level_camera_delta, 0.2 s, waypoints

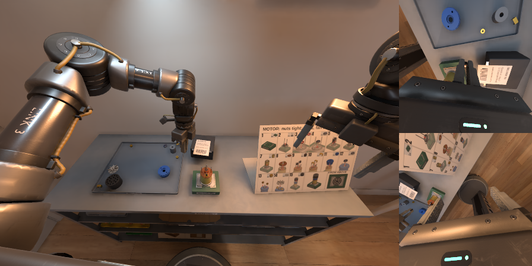R 299 251 196, 0 100 0, 70 0 -71, 110. L -68 451 388, -6 99 -12, 42 13 90, 7. Base. Camera 590, 0 67 74, 100 0 0

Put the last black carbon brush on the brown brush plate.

R500500500 L526486481498534501493
